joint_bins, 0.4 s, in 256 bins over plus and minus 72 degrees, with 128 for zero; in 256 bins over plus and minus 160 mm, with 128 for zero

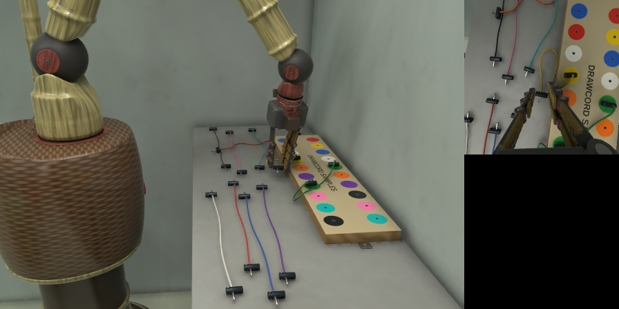R joints 25 25 28 94 23 41 53, 551 -167 51, 3 27 -96, 99 -11 0, 29. Torso joints 204. Base. Camera 55 -1056 475, 35 86 -37, 93 -37 0

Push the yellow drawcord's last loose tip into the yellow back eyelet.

128 127 128 128 129 129 128 50 128 128 128 128
